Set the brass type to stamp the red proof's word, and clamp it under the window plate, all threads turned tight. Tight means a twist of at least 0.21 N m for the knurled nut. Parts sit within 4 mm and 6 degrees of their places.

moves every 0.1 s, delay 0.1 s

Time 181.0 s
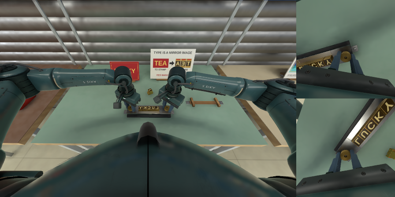C550 R528618324500600500439500580028e600564299 L478618325500600500425500566029e408551304 E500551

R501499500499549500510 L498500500500555500500
R501499500500511500509 L498500500500555500500
R500500500500469500500e501492502 L498500500500556500500
R499500500501448500500 L498500500500556500500
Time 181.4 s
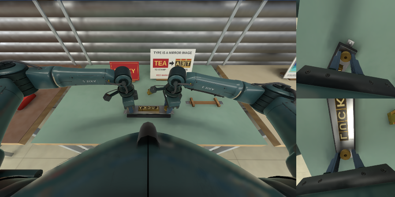C550 R529618325500600500473499596037e600564299 L478618325500600500497500600029e408550305 E500551

R500500500501444500500 L498500501501556500500e498493500
R500500499501444499500 L498500501501556500500
R500500500501444499500 L498500501501555500500
R499500500501444500500 L498499501501555500500
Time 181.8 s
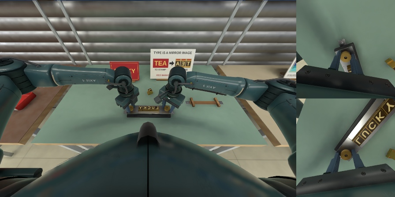C550 R529618325500600500412500547037e600561300 L478618325500600500571500570029e408548305 E500551

R499500500501444500500 L498499501501556500500
R500500500501444500500 L498499501501556499500
R499500500500444500500 L499499502501556499500e499493500
R500500500501444500500 L499499502501556500500
